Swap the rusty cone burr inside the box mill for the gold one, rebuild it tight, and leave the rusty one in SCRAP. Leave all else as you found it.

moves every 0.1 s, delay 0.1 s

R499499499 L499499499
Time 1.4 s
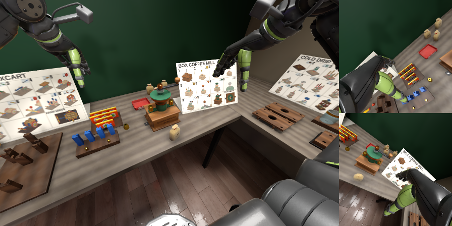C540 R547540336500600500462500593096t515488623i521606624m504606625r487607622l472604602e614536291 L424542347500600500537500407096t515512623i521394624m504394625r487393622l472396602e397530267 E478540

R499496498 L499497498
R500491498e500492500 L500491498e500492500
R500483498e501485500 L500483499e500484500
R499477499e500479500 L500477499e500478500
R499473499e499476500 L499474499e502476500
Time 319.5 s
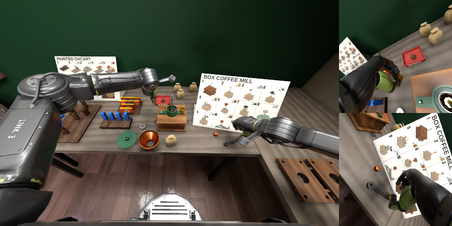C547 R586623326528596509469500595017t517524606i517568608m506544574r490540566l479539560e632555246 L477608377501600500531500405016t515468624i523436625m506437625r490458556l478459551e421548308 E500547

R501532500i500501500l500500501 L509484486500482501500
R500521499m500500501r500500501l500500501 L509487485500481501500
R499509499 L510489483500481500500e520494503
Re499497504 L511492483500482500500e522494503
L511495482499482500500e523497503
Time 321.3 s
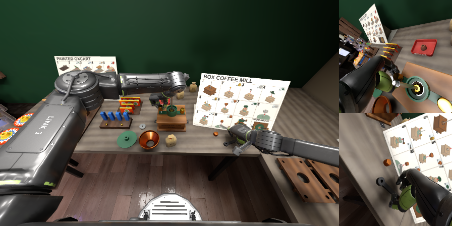C547 R586636327529595511467500594016t517525607i517569608m506544574r490540566l479539560e631556251 L489608360500600500579500439016t515468624i523436625m506437625r490458556l478459551e439548312 E500547

L499503499
L499504499
L499504499
L499504499
L499504499
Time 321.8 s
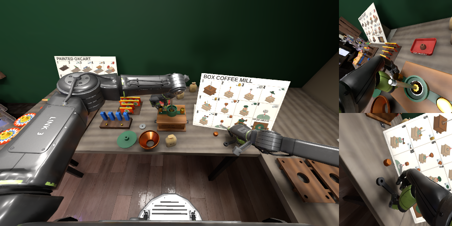C547 R586636327529595511467500594016t517525607i517569608m506544574r490540566l479539560e631556251 L489610360500600500579500439016t515468624i523436625m506437625r490458556l478459551e440549312 E500547

L499504499
L499503499
L499502499
Lt501486496i499509497m500505498r500499499
L499499499
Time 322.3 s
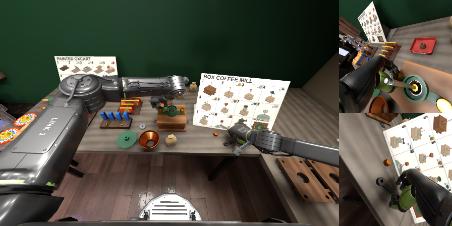C547 R586636327529595511467500594016t517525607i517569608m506544574r490540566l479539560e631556251 L489612361500600500579500439016t515468624i523436625m506438624r490458556l478459551e440550312 E500547

hold
hold
hold
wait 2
L499499499500505500500
L499499499500519500500
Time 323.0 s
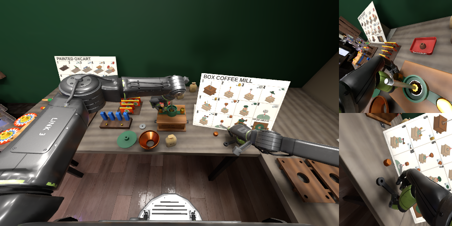C547 R586636327529595511467500594016t517525607i517569608m506544574r490540566l479539560e631556251 L489612360500600500579500438016t515468624i523436625m506438624r490457556l478459551e440550312 E500547

L499500499500533500500
L499500499500541500500
L499500499500545499500
L499500499500547499500
L499500498500547500500
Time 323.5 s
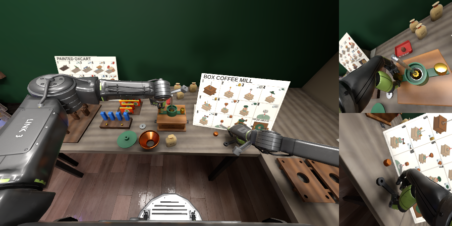C547 R586636327529595511467499594016t517525607i517569608m506544574r490540566l479539560e631556251 L489612361500600500521500402016t515468624i523437625m506438624r490457556l478459551e424549310 E500547

L499500498500547500500
L499500498500546500500
L499500498500543499500
L499500499500535499500
L499500499500519499500
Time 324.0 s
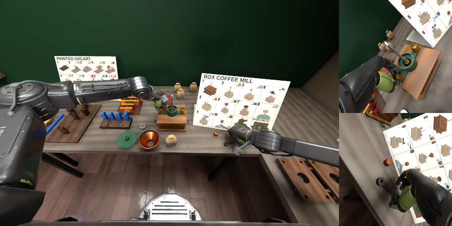C547 R587636327529595511467500594016t517525607i517569608m506544574r490540566l479539560e631556251 L489612360500600500442500419016t514468624i523436625m506437624r490457556l478459551e408551303 E500547

hold
hold
L500500499499496500500t501487496m500504499
L500500500499489500500t501494499i499504499m500502500
L500500500500476501500t500501500i500499500m500499500
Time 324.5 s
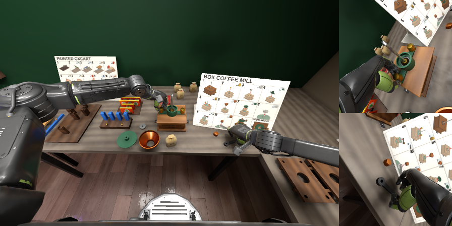C547 R587636327529595511467500594016t517525607i517569608m506544574r490540566l479539560e631556251 L489612360500600499437500422016t514468624i523437625m506437625r490457556l478459551e407552303 E500547

L500500500500463501500t501502500i500497500m500498500
L500500500500452500500t501503500i500496500m500496500
L499499500501445500500
L499497500501441501500i500499500
L499497500501440501500t501498500i500500501m500502500r500502507l501502506e551503514
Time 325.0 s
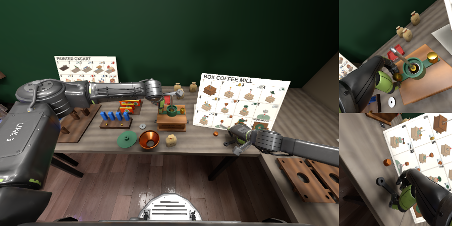C547 R587636327529595511467500594016t517525607i517569608m506544574r490540566l479539560e631556251 L489613361501600499523498403024t514472624i523433625m506433625r490457556l478459551e422552309 E500547

L500498500501445501500t501495500i500503500m500504500r500503510l501502508
L499498499501454501500i500503500m500504500r500502509
L498498499501473501500t500501500i500504500m500504500
L498498499500494501500i500504500m500499500l500500501
L498498499500518500500t501495499i500500499m500501500e488492499
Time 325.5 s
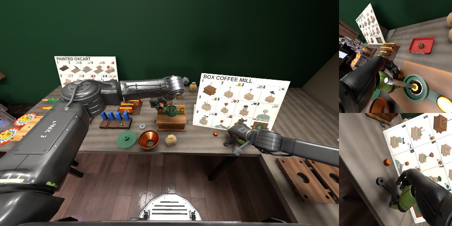C547 R586637327529595511467500594016t517525607i517569608m506544574r490540566l479539560e631556251 L488612361500600500577500436020t514471624i523436625m506437625r490460566l479461559e438555312 E500547

L499499500500538500500t502488497i500502499m500504498r500500498l500500498
L499499499500550500500t501486497i499504499m500506498r500500497
L498498499500556500500t500486496m500507497l501500497e452495488
L499498500500556499500t499485495i499505498r500500497
L499499500500553499500t499485495i499506498m500508497r500500497l501499498e463497486
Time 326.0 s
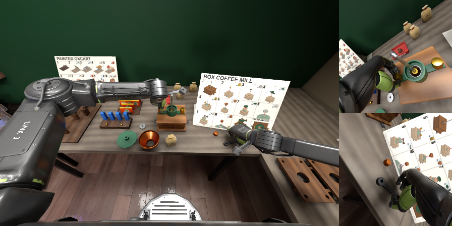C547 R586636327529595511467499594016t517525607i517569608m506544574r490540566l479539560e631556251 L489612361499600499507499400017t516468624i523436625m506437625r490460563l479461557e421551309 E500547

L499499500500549499500l500500498
L499498500500544499500r500500497l500500498e481499491
L499498500501533499500t499491497i500503499m500505498r500500499l500500499
L499498500501512499500t500498500i500501500m500501500r500500501l500500501
L499498500500491499500t500502500i500498500m500498500
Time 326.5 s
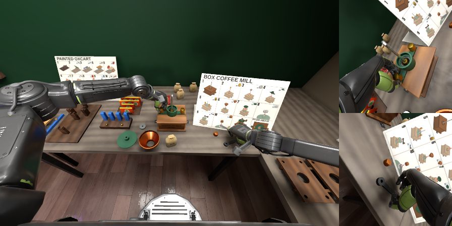C547 R587637327529595511467500594016t517525607i517569608m506544574r490540566l479539560e631556251 L489613361499600500437499422017t516469624i524437624m506437625r490460560l479460554e408551303 E500547

L500498499500473500500t500503500i500496500m500496500
L500499499500460500500
L499499500501450500500t500502500
L499499500501444500500i500501500
L500499500501442500500e547502515
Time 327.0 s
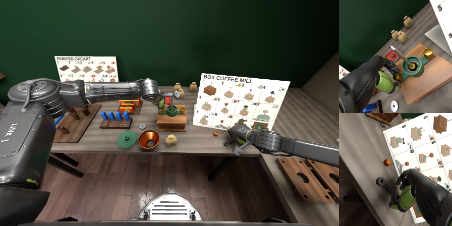C547 R587637327529595511467500594016t517525607i517569608m506544574r490540566l479539560e631556251 L489612361500600499498499400025t516473624i524433625m506433625r490460561l479460555e415551306 E500547

L500499499500442501500t499495500i500502501m500504500r500500505l500501504
L499498498500448501500i500502501
L499499498500459501500t499500500i500503500m500504500
Lt500499500i500503500
L498499499500502501500t501493498i500502499m500502499r500500499
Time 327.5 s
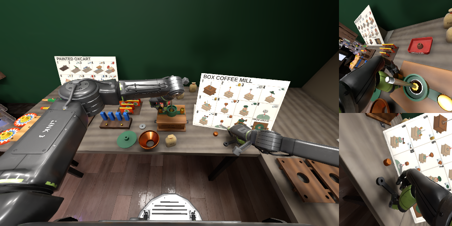C547 R586637327529595511467500594016t517525607i517569608m506544574r490540566l479539560e631556251 L489612361500600500577499436020t515472625i524436625m506436625r490460566l479461559e437554312 E500547

L498499499500525500500t502486497i499504499m500505498r500500497l501499498e481491498
L499499499500542500500t501484495i499505498m500506497
L498499499500552500500t500484495i499506498m500507497r500500497l501499497
L498499499500557500500r500500497e451498487
L498499499500558500500l500500498
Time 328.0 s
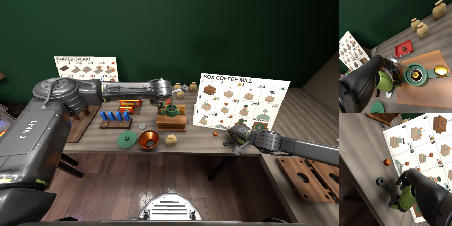C547 R586636327529595511467499594016t517525607i517569608m506544574r490540566l479539560e631556251 L489612361500600499523499403016t516469624i523438625m506437625r490460563l479460557e425551310 E500547

L498499500500557499500t499485495r500500497l500500498e465493486
L498499500500550499500l500500498
L498498500500542499500t499487496m500506498
L499498500501523499500t499495498i500502499m500502499r499500500
L499498500501502499500t500501500i500499500m500499500r500500501l500500501
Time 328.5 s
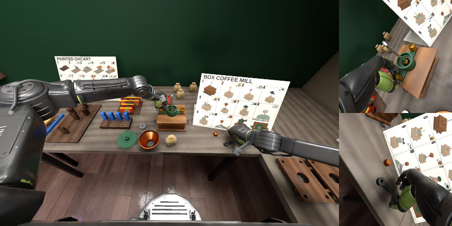C547 R587637327529595511467500594016t517525607i517569608m506544574r490540566l479539560e631556251 L489613361499600499438499421016t516469624i524438625m507437625r491460559l479460554e409550304 E500547

L499499500500482500500t500502500i500497500m500497500
L499499500500466500500t500503500i500496500m500496500
L500499499500455500500
L500498499501447500500t500502500
L500499499501443500500t500502500r500500502l500500502
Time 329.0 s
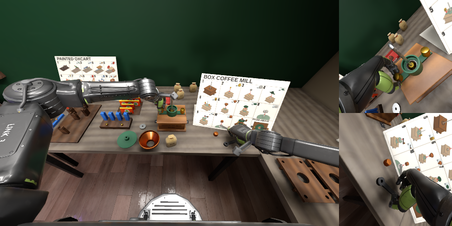C547 R587637327529595511467500594016t517525607i517569608m506544574r490540566l479539560e631556251 L489613361500600499487499401024t516473624i524434625m507433625r491460560l479460555e413550306 E500547

L500499499501441500500i500499500e550503514
L499499499500445501500t499496501i500502501m500504501r499500505l500501504
L499498498500453501500
L499499498499467501500t499498500i500503500m500504500
L499500498499484501500t500501499i500505500m500505500
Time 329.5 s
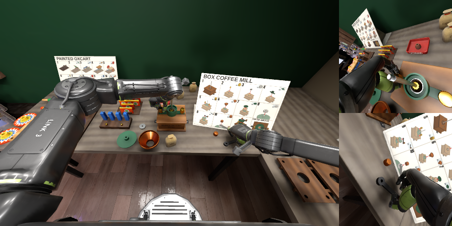C547 R586636327529595511467500594016t517525607i517569608m506544574r490540566l479539560e631556251 L489612361500600500575500434021t515472625i524435625m507436626r490460565l478461559e435552312 E500547

Lt500493498i500502499m500502499
Lt501486497i499504499m500504498r500499498l501499498
Lt502480495i499506498m499507497r500500497
L499498499500503500500i499507498m499508497l501499497
L499498499500506500500t500488497i499505499m499506498r500500497
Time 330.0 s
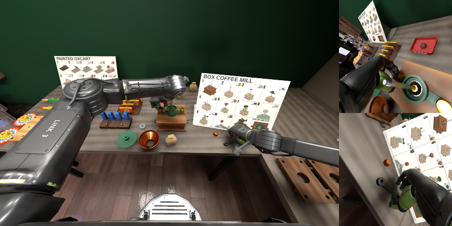C547 R586636327529595511467500594016t517525607i517569608m506544574r490540566l479539560e631556251 L489612361500600499580500440017t516469624i524437625m506437625r490460564l479460557e440553312 E500547

L498498500500518500500t500489497r500500497l500500498
L498499500500535499500l500500498e469490496
L498499499500548499500t500487496i499505498m500506497r500500497l500500498
L498499499500555499500t500485495i499505498m500506497l500499498
L499499499500557500500t500483495i499506498m500507497r500499497l500499498e453499486
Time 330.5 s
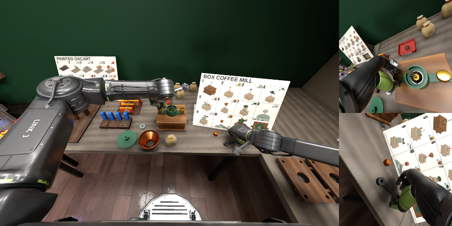C547 R586636327529595511467499594016t517525607i517569608m506544574r490540566l479539560e631556251 L489612361500600499533499406017t516469624i523437625m506437625r490460560l478460554e427550311 E500547

L499499499500557500500i499507498l500499498e460494485
L499499500500554499500t500483495r500499498l500499498e470493487
L499499499500546499500r500499499
L499498500501533499500t500490497i500504499m500505498
L499498500500513499500t500499500i500501500m500501500r500500501l500500501
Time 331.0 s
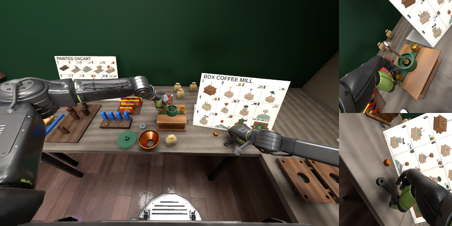C547 R587636327529595511467500594016t517525607i517569608m506544574r490540566l479539560e631556251 L489612361499600499442499418016t516469624i523437625m506437625r490459557l478458551e409549304 E500547

L499499500500492499500t500502500i500498500m500498500l500501501e501506501
L500499499500473499500t500504500i500496500m500496500e506514504
L499499499500460500500t500504500i500495500m500495500
L499499499501450500500t500503500
L500499499501444500500t500502500i500499500r500500502l501500502
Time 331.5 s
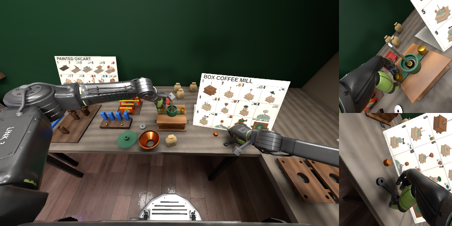C547 R587636327529595511467500594016t517525607i517569608m506544574r490540566l479539560e631556251 L489612361500600499477499403026t516474625i524433625m506433625r490459558l478459552e411553305 E500547

L501498499501441500500r500500504l500500503e549502516
L500498499500442501500t499493500i500504500m501505500r500501508l501502507
L499499499500448501500t499494500e550504510
L499500498500459501500t499494500i500504500m500505500
Lt501500499i500504500m500504500
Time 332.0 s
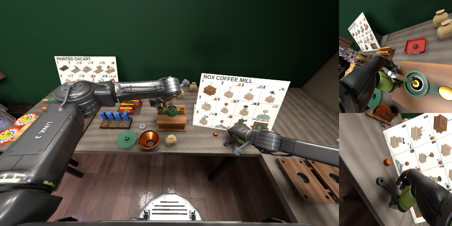C547 R586637327529595511467500594016t517525607i517569608m506544574r490540566l479539560e631556251 L489612361501600500570499429020t514471625i524435625m507436625r490460566l479461559e433555312 E500547

L499499499500502501500t502495499i500501500m500502499
L498499499500524500500t502489497i499503499m500505498r500500498l500499498
L499499499500542500500t501485496i499504498m500505497r500500497l501500497e465492495
L499499499500552500500t500485496l501500497
L499499499499557500500t500484495i499506498m500505498r500500497l501499497
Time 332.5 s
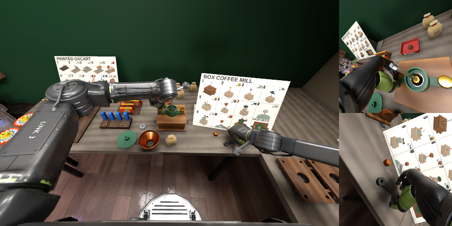C547 R586636327529595511467499594016t517525607i517569608m506544574r490540566l479539560e631556251 L489612361499600500543500410017t515469624i523437625m506438625r490460564l479461557e430554311 E500547

L499499500499557499500t500483495i499507498m499506498r500500497l501500497e456498485
L499499500500555499500m499507498r500500497l500500498e465495486
L499498499500549499500r500500497l500500498
L499499500500542499500t500485495
L500499500500525498500t500493498i500503499m500503499r500500499e493499496
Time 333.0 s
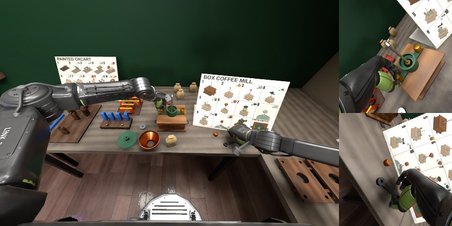C547 R587637327529595511467500594016t517525607i517569608m506544574r490540566l479539560e631556251 L489613360499600499448498415016t515468624i523436625m506438625r490460560l479460554e410553304 E500547

L500498500501504499500t500501500i500499500m500499500r500500502l500500501
L500499499500483500500t500502500i500497500m500497500r500500502e503503502
L500499499500466500500t500504500i500495500m500495500
L500499499500455500500
L499499499500447500500i500499500l501500500
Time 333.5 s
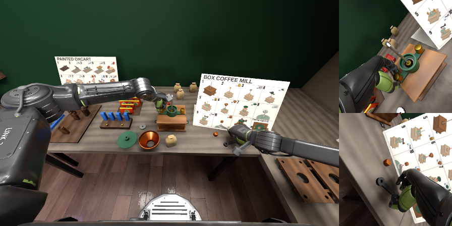C547 R587637327529595511467500594016t517525607i517569608m506544574r490540566l479539560e631556251 L489613361499600499466499406024t515473625i523433625m506434625r490460561l479460554e410553304 E500547

L500498499501443500500t500502500m500498500r500500502l500500502e542499515
L500499500501441501500l500500503
L500499499501444501500t500494500i500503501m501505500r500499505l500501505
L500499498500451501500t500494500m501505500e546504508
L498499498500466501500i500504500
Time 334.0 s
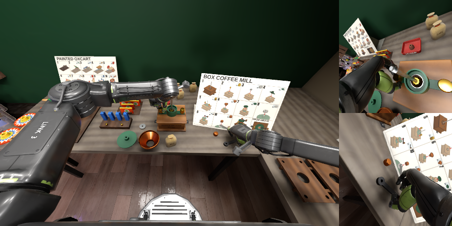C547 R586636327529595511467500594016t517525607i517569608m506544574r490540566l479539560e631556251 L489612361501600500563499423023t515472625i523434625m506434625r491460565l479461559e431554311 E500547

L499498498500488501500t500499500i500503500m500501500
L499499499500511500500t501493498i500503499m500502499r499500499l500499499
L498499499500533500500t502489496i499505498m499505498r499500497l501500497
L498499499500547500500t502487496i499506498
L499499500500555500500t501487496m500505498r500500497l501500497e453493489
